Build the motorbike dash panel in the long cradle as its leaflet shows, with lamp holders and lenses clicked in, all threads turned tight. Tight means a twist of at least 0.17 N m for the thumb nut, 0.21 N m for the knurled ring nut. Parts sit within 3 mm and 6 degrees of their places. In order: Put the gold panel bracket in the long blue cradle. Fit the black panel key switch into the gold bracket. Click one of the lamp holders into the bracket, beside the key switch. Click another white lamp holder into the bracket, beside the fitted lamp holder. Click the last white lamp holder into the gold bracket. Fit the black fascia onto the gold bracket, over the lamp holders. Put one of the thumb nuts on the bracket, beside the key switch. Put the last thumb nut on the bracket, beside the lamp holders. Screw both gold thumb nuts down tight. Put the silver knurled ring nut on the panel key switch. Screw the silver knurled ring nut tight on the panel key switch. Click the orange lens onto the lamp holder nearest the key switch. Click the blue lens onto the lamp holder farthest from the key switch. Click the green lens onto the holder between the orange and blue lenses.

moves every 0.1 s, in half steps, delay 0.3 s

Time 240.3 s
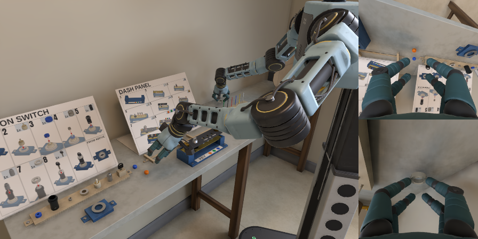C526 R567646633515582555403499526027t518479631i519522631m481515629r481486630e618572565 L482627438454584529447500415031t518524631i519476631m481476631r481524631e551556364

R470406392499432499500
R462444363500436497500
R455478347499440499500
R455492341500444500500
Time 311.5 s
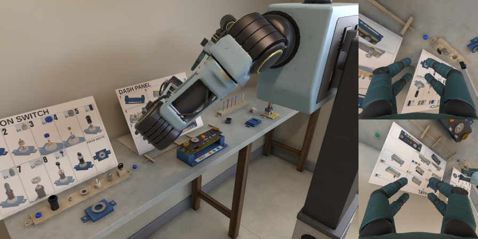C526 R520574528447584510481500402040t519472631i519528631m481528631r481472631e624547526 L463620464443582505492500400028t518522631i519478631m481478631r481522632e489571385

L487566491500468500500
L498544496500486500500
L501524496
hold
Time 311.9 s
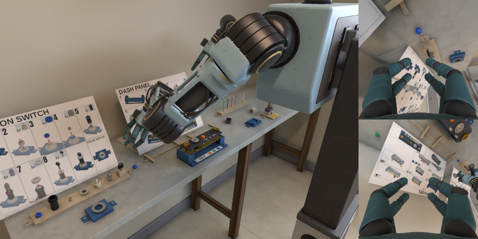C526 R520574528447584510481500402040t519472631i519528631m481528631r481472631e624547526 L453628459447582480535500406028t518522631i519478631m481478631r481522632e492573395

hold
L501500499
hold
hold
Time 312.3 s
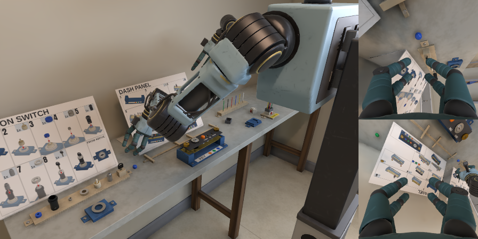C526 R520574528447584510481500402040t519472631i519528631m481528631r481472631e624547526 L453634459448582477541500409028t518522631i519478631m481478631r481522632e494574397

L501522499
L500546497
L500564497
L500566497
L501560499
